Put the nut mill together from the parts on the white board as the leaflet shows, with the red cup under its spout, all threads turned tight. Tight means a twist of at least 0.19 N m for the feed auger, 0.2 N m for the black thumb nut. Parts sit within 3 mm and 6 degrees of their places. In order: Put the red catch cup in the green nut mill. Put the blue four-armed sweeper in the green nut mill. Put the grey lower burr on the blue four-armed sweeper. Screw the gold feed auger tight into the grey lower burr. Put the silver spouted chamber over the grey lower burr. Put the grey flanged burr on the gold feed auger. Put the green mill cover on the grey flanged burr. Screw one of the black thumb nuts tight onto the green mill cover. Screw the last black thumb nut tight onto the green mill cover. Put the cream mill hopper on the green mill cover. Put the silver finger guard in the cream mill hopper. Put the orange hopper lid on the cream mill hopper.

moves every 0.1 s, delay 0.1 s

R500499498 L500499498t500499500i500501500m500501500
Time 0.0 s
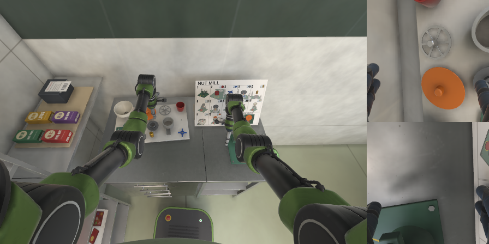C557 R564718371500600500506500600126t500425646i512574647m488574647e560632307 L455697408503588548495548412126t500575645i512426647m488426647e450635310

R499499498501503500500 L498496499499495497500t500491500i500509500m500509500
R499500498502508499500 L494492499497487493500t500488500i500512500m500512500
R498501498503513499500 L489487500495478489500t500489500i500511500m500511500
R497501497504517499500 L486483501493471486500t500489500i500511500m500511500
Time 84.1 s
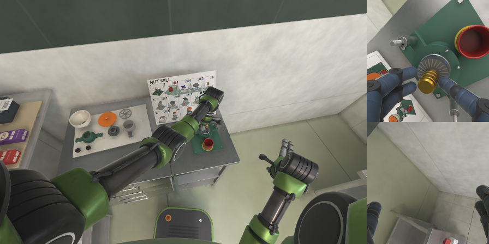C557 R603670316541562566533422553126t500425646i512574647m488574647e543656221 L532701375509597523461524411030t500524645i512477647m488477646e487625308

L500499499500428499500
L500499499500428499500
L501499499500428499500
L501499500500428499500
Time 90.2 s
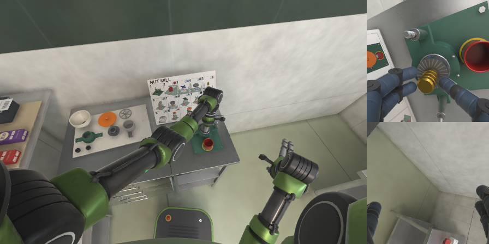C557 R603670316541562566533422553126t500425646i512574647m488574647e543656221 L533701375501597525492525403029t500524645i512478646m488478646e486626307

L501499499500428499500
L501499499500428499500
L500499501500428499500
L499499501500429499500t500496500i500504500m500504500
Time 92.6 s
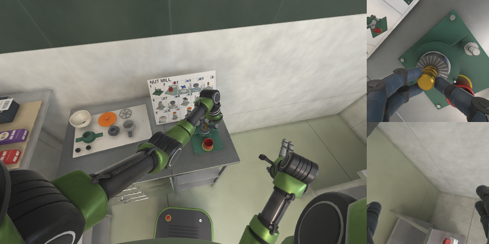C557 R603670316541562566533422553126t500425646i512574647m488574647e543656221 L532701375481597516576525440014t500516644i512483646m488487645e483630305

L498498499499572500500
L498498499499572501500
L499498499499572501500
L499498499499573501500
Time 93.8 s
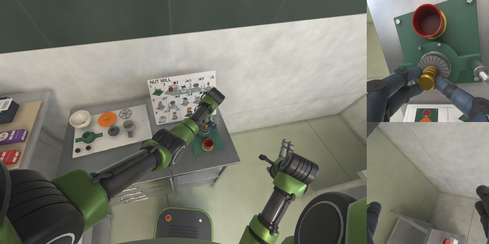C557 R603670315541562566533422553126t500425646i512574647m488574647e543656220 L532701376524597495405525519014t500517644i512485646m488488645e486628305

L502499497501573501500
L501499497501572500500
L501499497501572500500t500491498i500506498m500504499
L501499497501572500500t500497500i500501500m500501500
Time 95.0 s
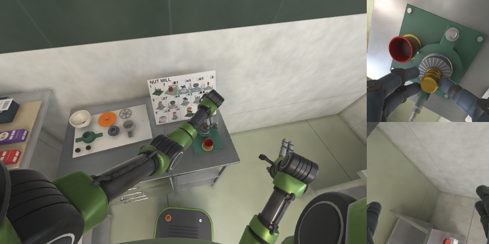C557 R603670316541562566533422553126t500425646i512574647m488574647e543656221 L532701376514597480444524579024t500523644i512480646m488484645e484631302

L498499497500428501500t500499500i500499500m500498500
L499499497500428501500i500498500m500496501
L499499497500429500500t500500501m500495501
L499499497500429500500t500501501i500498500
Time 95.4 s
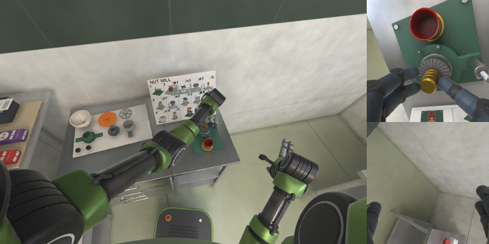C557 R603670316541562566533422553126t500425646i512574647m488574647e543656221 L532701375524597499403524506025t500523645i512479646m488482645e487628305

L499499497499429500500m500497501
L499499497499428500500
L499498498500428500500
L500498498500428499500m500499500
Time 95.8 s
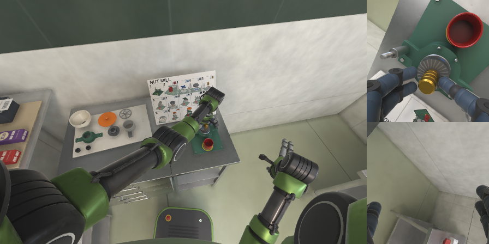C557 R603670316541562566533422553126t500425646i512574647m488574647e543656221 L532701375516597518434524429029t500524645i512477646m488478646e487625307

L500499498500428499500
L501499499500428499500
L501499499500428499500
L501499499500428499500
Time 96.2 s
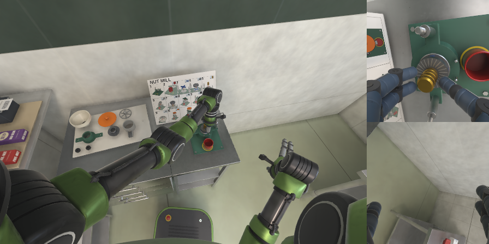C557 R603670316541562566533422553126t500425646i512574647m488574647e543656221 L533701375496597525514525404030t500524645i512477646m488477647e485626307

L500500499500428499500
L500499501500428499500
L500499501500429499500t500495500i500505500m500505500
L499499501500429499500
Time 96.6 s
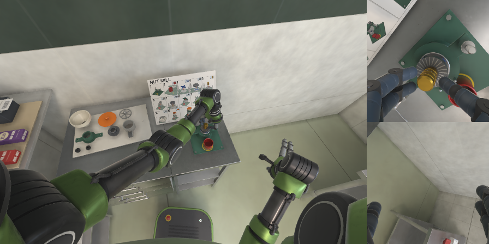C557 R603670316541562566533422553126t500425646i512574647m488574647e543656221 L533701375478597512584525451030t500524645i512477646m488477647e483629305

L499499501501429499500t500495500m500505500
L499499501501428499500t500495500i500505500m500505500
L499499500501436499500t500498499i500501500m500501500
L499499500501458499500t500493497i500504498m500504498
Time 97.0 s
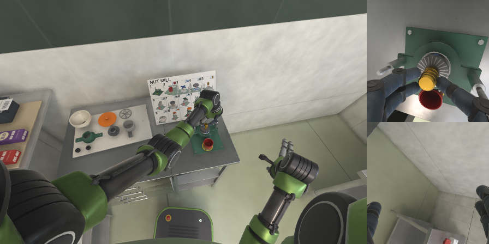C557 R603670316541562566533422553126t500425646i512574647m488574647e543656221 L533701376477597491591525534020t500519646i512482646m488482647e482632303

Lt500488495i500507497m500507497
L499500499501494500500t500489496
Lt500491497m500504499
Li500507498m500504499
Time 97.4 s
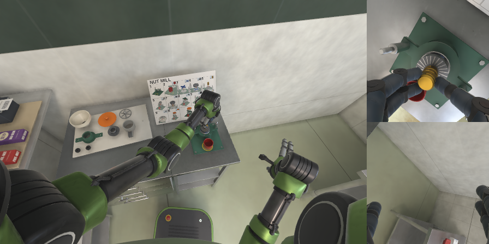C557 R603670316541562566533422553126t500425646i512574647m488574647e543656221 L533701376482597484572524565015t500516644i512484646m488486645e482633302

Lt500490496i500509497m500506498
hold
L498499498500501500500t500489496i500510497m500507498
L498499497500518500500t500484493i500514495m500510496
L499499497500542500500t500483493
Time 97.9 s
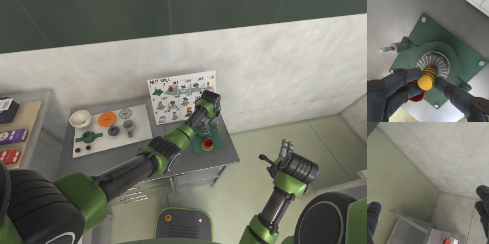C557 R603670316541562566533422553126t500425646i512574647m488574647e543656221 L533701376482597485572524565014t500516644i512484646m488487645e482633301

L499499496500561501500t500482492i500515494m500510496
L499499496500570500500
L498499496499572500500t500483493
L498499496499573500500
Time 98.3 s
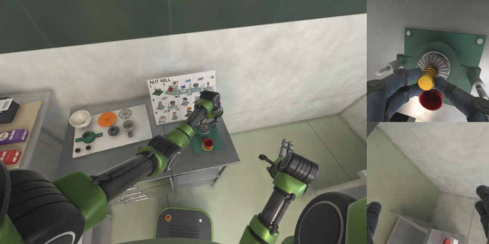C557 R603670316541562566533422553126t500425646i512574647m488574647e543656221 L533701375475597498596525511013t500516644i512484646m488488645e482632302

L498498497499573500500
L498498497499573500500
L498498498499572500500
L498498498499572500500
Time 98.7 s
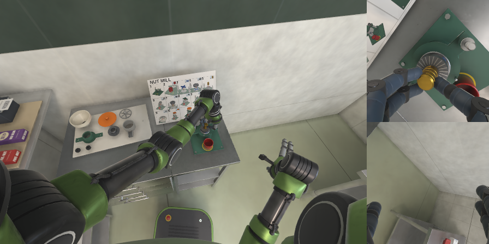C557 R603670316541562566533422553126t500425646i512574647m488574647e543656221 L532701375482597518569525432013t500515644i512484646m488487645e483630305

L498498499499572500500
L498498499499573501500
L499498499499573501500
L499498499499573501500t500485494i500514495
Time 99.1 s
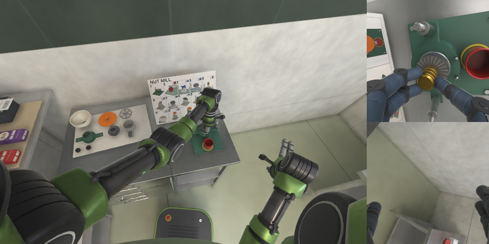C557 R603670316542562566533422553126t500425646i512574647m488574647e543656221 L532701375503597525490525404013t500515644i512484646m488487645e485626307

L500498500499573501500
L500498499500573501500
L501498499500573501500
L501499499500573501500
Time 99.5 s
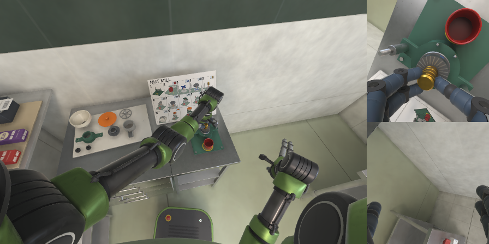C557 R603670316542562566533422553126t500425646i512574647m488574647e544656221 L532701376520597513419524447013t500516644i512484646m488488645e487625307

L502499499500573501500
L502499498501573501500
L502499498501573500500
L502499498500573500500t500485494i500513495m500508496
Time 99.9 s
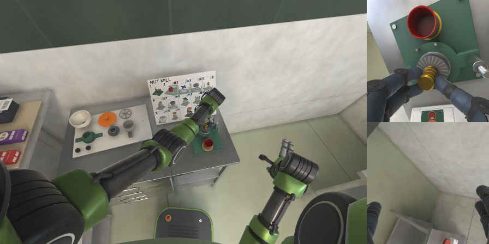C557 R603670315541562566533422553126t500425646i512574647m488574647e543656220 L532701376523597493408524530013t500516644i512485646m488488645e486628305

L502499497500573500500m500508497
L502499497501573500500t500486495i500511496m500507497
L502499496501573500500t500494498i500505498m500503499
L501499496501571500500t500500499i500499500m500499500
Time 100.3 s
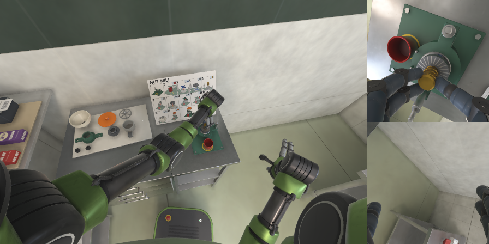C557 R603670315541562566533422553126t500425646i512574647m488574647e543656220 L532701376508597477465524591013t500517645i512485646m488488645e484631302

L500499497501537499500t500501500i500498500m500498500
L498499498501489499500t500502500i500496500m500496500
L496500498500450499500t500502500i500496500m500495500
L496500499500433499500t500502499i500496500
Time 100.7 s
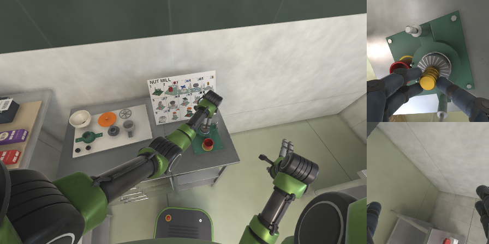C557 R603670316541562566533422553126t500425646i512574647m488574647e543656221 L532701376497597477512523596019t500520645i512483646m488487645e483633301

L496500499500429500500t500501499
L497499499501428500500
L498498498501428500500
L498499497500428500500
